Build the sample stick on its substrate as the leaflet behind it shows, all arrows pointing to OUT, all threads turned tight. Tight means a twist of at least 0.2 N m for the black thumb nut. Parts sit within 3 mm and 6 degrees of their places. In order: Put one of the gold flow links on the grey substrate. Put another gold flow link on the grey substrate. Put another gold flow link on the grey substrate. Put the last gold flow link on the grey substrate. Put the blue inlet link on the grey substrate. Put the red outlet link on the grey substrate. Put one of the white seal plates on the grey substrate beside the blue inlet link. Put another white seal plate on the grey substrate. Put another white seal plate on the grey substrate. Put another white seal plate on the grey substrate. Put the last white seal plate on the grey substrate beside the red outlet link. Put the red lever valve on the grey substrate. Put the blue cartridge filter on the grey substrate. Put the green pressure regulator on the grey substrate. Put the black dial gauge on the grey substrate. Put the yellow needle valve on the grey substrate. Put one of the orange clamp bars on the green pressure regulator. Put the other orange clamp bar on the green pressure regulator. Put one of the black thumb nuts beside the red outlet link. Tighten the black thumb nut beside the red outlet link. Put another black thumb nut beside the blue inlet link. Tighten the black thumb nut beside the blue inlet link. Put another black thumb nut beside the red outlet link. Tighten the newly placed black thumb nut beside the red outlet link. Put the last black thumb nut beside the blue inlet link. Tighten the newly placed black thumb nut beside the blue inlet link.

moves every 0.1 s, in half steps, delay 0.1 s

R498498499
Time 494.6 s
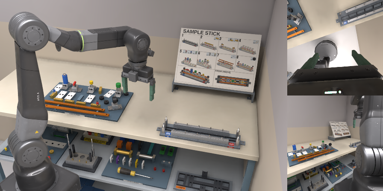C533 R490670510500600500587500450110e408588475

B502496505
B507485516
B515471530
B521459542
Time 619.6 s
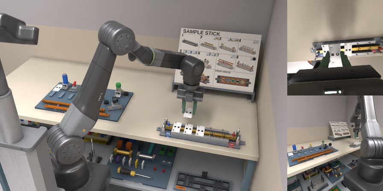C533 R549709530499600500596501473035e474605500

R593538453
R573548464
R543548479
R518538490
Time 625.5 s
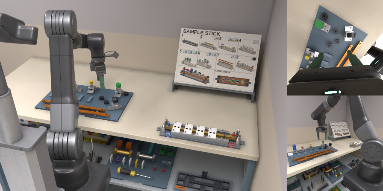C533 R434703594500600500524500403080e420597516

R384494561500524500500
R384492561500524500500
R386492562502526501500
R387494560502526501500
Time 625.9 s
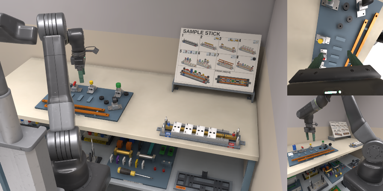C533 R409702608501600500504500400080e409604525

R387498560502524501500
R387504560502524501500
R390514560501526503500
R394526556501524503500
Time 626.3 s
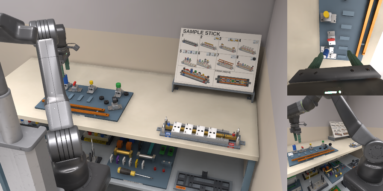C533 R383703622501600500485500401080e397615536

R412542545502520501500
R437558532502514501500
R469574516502508501500
R491582507
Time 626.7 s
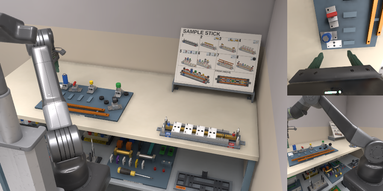C533 R368716630501600500474500404080e388628544

R500570500
R502548497
R502522497
hold
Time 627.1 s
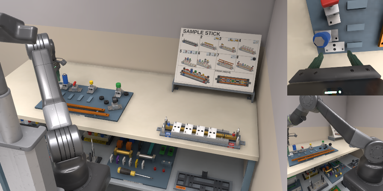C533 R368728630500600500474500404080e386632547

hold
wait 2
R504498498
R505498496
hold
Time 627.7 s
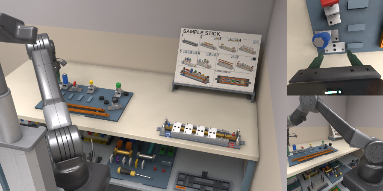C533 R369728630500600500474500404080e387631547

hold
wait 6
R503504499
R503512499
R501516498
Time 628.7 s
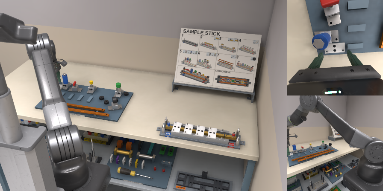C533 R369729630500600500474500404080e387632547

R501516498
R501510498
hold
R501498498
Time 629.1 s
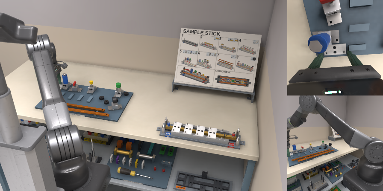C533 R369732631500600500474500404080e386633548

R501498498500500500480
hold
hold
hold
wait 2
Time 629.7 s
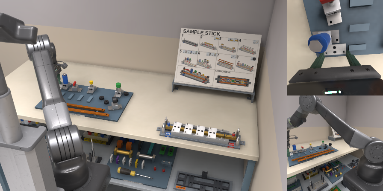C533 R369732631500600500474500404071e386634548

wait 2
R502480497
R502458497
R501428498
R502408497
R509402493
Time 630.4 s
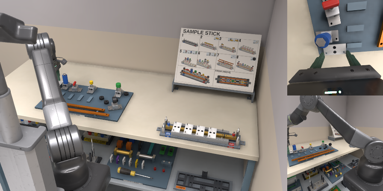C533 R369721631500600500474500404071e388628545

R519412488
R546430474
R577446457
R599464447
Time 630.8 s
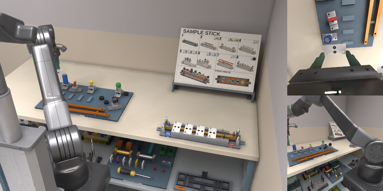C533 R376704627500600500474500404071e395617537

R610482440
R614496438
R614502438
R612506437
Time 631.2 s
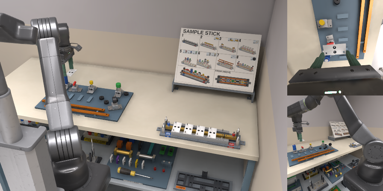C533 R400701614500600501474500404071e407605527

R612508437
R614508438
R613510440
R613510440
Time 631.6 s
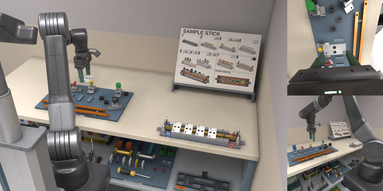C533 R425703600500600500474500404071e418599518

R614510438
R614510438
R613508440
R611508439
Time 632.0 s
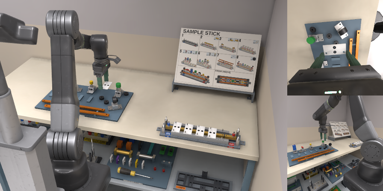C533 R450705587500600500474500404071e428596512

R611510439
R614510438
R614510438
R611510439
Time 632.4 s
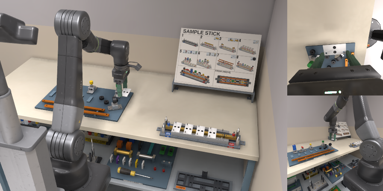C533 R472707575500600500474500404071e435595509

R611510439
R613510440
R613510440
R613510440
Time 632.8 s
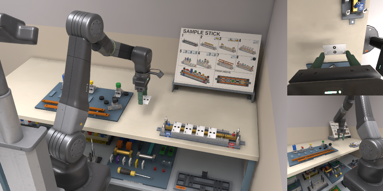C533 R501710560500600500474500404071e450597506

R613510440
R612510441
R610510440498502499500
R611510439
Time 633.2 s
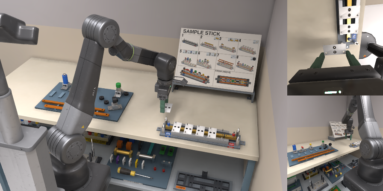C533 R526713546499600500473500404071e464602505

R611508439
R610508440501500498500
R610510440
R610512440
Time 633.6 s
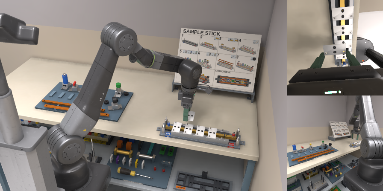C533 R548715534499600500473500404071e476607503

R608514441
R598516445
R585518451
R561518464
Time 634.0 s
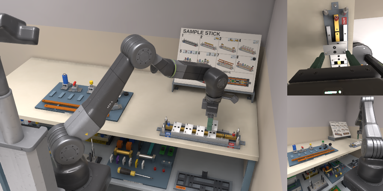C533 R574719520499600500473500404071e495621499

R537516478
R515508490
hold
hold
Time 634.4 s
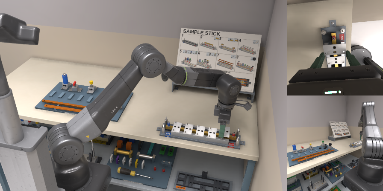C533 R582722516500600500473500404071e499625498

hold
R498498499
R497498501
R496498500
hold
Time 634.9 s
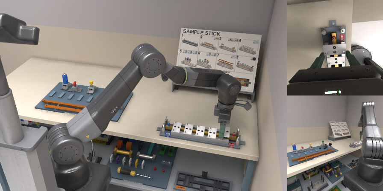C533 R582722516500600500473500404071e499625499

hold
hold
R496506500
R496514500
R497516498
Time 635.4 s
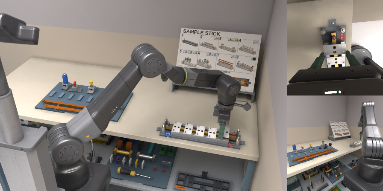C533 R581724516500600500473500404071e499625499

R497516498
R497512498
R498506499
R498502499
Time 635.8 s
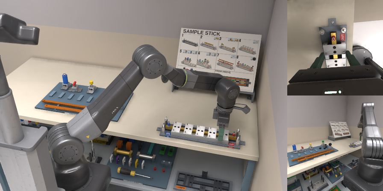C533 R581727516500600500473500404071e500626499

hold
hold
R498498499500500500510
R498498499500500500506
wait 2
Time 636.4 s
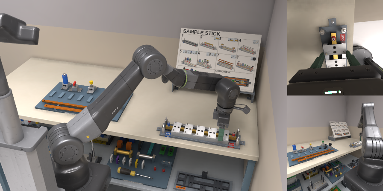C533 R581727516500600500473500404081e500627499

hold
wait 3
R492482502500498500500
R481466508500496500500
R453456523500488500500
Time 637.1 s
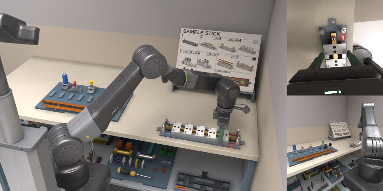C533 R581725517500600500474500403077e498624499

R427454540500480500463
R406460551500476500500
R393470557500472500500
R387480560500470500500
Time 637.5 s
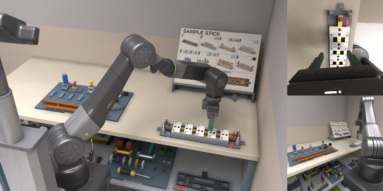C533 R564716526500600500489500401077e484612502

R386484562500470500500
R388488563500470500500
R388492563502470501500
R387492560502470501500
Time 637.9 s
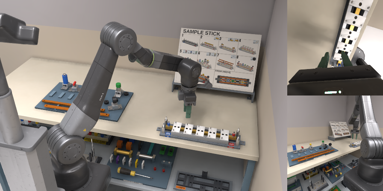C533 R542714539501600500510500400040e471605505

R387492560500470500500
R386492562499470502500
R388492563501470503500
R388490563502470501500
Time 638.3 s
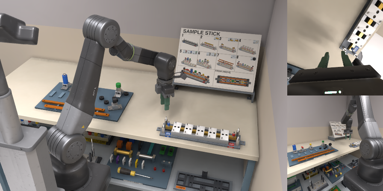C533 R514712555500600500535499406040e454599508

R386492562500468500500
R387492560500468500500
R389492561502470501500
R389492561501470503500
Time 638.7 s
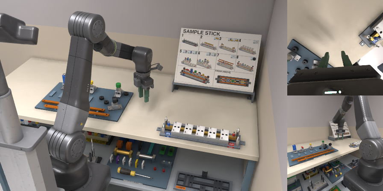C533 R489711569501600500557499418040e442597511

R389492561501470503500
R388492563500470500500
R386492562500470500500
R389492561502470501500
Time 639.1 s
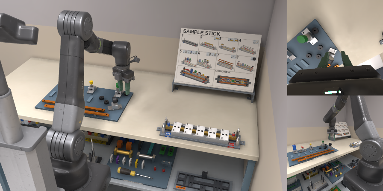C533 R465709584501600499574499433040e431598515

R389494561502470501500
R389494561501470503500
R389492561501470503500
R390492563500470500500
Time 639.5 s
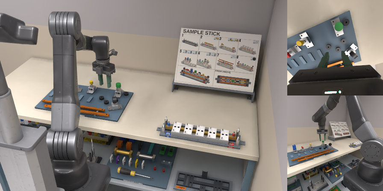C533 R440708598500600500588500452040e421601522

R389496561500470500500
R389502561502470501500
R391506561502470501500
R402516555502472501500
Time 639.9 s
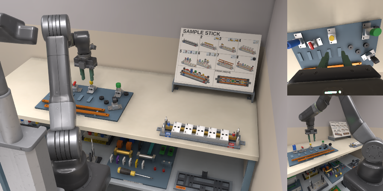C533 R415708612501600500596499474040e410608531

R417526546501476503500
R448532529501484503500
R476530513
R493518503500498500500
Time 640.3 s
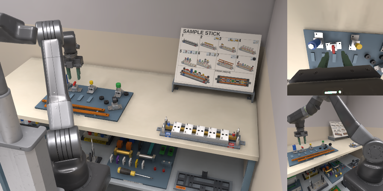C533 R400713621500600500599500488040e404614537

hold
hold
hold
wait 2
R505498496
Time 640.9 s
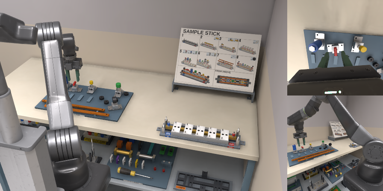C533 R399716622500600500599500489040e403616539

hold
hold
hold
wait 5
R501508498
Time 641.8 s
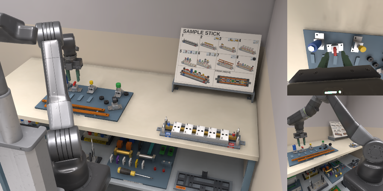C533 R399716621500600500599500489040e403616539

R501520498
R501534498
R501542498
R501540498
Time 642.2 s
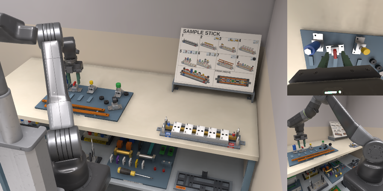C533 R399723622500600499599500489040e403618541

R502532497
R502522497
R501514498
R501506498
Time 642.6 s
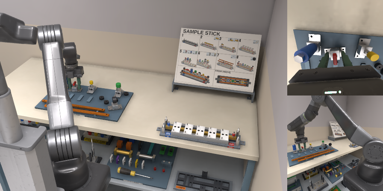C533 R399729621500600499599500489040e402621543

R501502498
hold
R501498498502500501478
hold
hold
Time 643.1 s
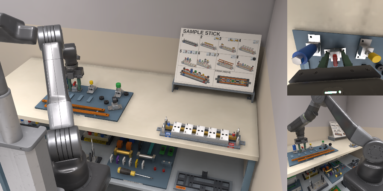C533 R399729622500600500599500489040e402621543

hold
hold
hold
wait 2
R502480497
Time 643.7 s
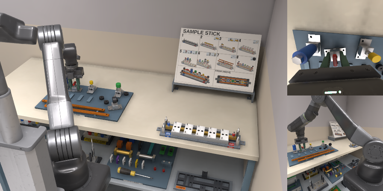C533 R399729622500600500599500489029e402621543

R502460497
R505434496
R511420490500498500500
R533420476500490500500
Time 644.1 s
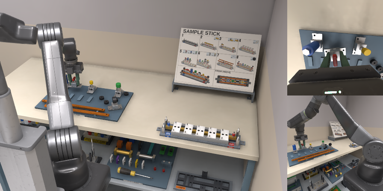C533 R400717621500600500599500490029e404615538

R560434459500482500500
R583452443500476500500
R598468433500472500500
R605480430500470500500
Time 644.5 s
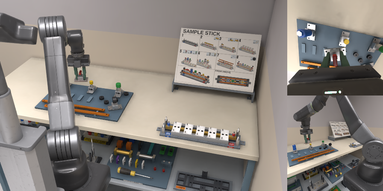C533 R414707611500600500600500505029e410607530

R606490428498468499500
R605496425499468497500
R605498425501468498500
R607500427500468500500
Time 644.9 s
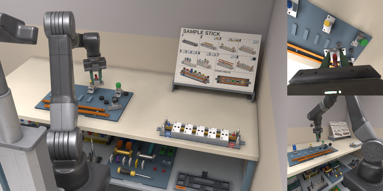C533 R440705593500600501595500532029e423598516

R607502427498468499500
R606502428498470499500
R606500428500470500500
R607500427501468498500
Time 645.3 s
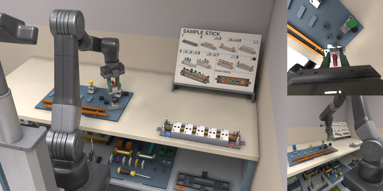C533 R464706577499600500585501553029e432594508

R605500425499468497500
R606500428499468497500
R606502428498468499500
R606500428498468499500
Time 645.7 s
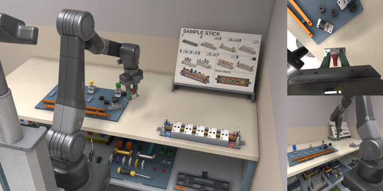C533 R484706563500600500571500570029e438593504

R606500428501470498500
R606502428501470498500
R606506428498468499500
R605512430498468499500
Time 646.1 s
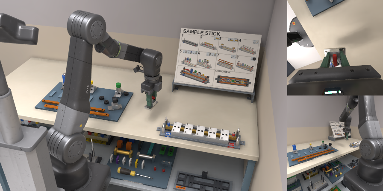C533 R510707545499600500550500587029e451595500

R604518432501470498500
R592530436501472498500
R576538447498476499500
R549538469498486499500
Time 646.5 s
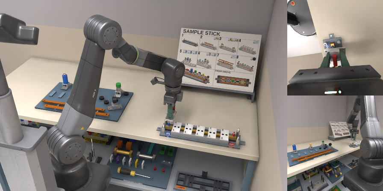C533 R530714531499600500530500595029e464600499

R524534487499494497500
R506518494
R499504497
hold
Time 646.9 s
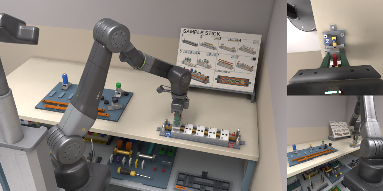C533 R534719530500600500527500596029e468602500

hold
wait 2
R495498501
R493498500
hold
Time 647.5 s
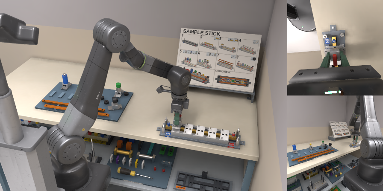C533 R533719530500600500528500596029e468602500

hold
R498504499
R498512499
R498516499
